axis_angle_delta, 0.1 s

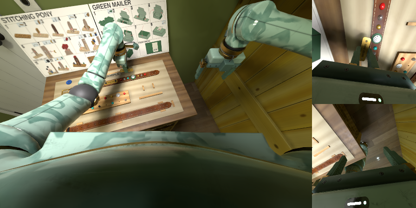R 409 -241 1028, -1 0 -100, 0 -100 0, 110. L 560 183 905, 0 0 -100, -100 -9 0, 21. Base. Camera 110 0 1399, 40 0 -92, 0 -100 0

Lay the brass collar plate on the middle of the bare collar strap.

right position: 0.0 0.0 0.0
left position: -4.6 0.5 0.2; rotation: -0.02 -0.03 1.00 1.8; gripper: 0.0
base: 0.0 0.0 0.0
